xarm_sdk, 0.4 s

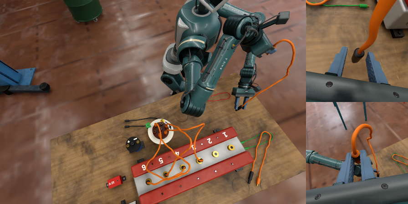R 317 -283 1288, 77 34 -54, 40 -92 0, 14. L 401 -319 870, 17 -72 -68, -95 -31 9, 37. Base. Camera 59 -799 1711, -19 39 -90, 95 32 -7
right.set_servo_cartesian([317.3, -283.0, 1287.7, 179.9, -57.2, 23.7])
right.set_gripper_position(104)
left.set_servo_cartesian([401.5, -318.8, 870.4, 172.2, -46.9, -66.1])
left.set_gripper_position(289)
base.move(0.0, 0.0, 0.0)

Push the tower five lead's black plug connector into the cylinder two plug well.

right.set_servo_cartesian([317.2, -283.0, 1288.0, 179.8, -57.3, 23.8])
right.set_gripper_position(2)
left.set_servo_cartesian([401.5, -318.7, 870.2, 172.3, -46.9, -66.1])
left.set_gripper_position(3)
base.move(-0.1, -0.1, 0.0)
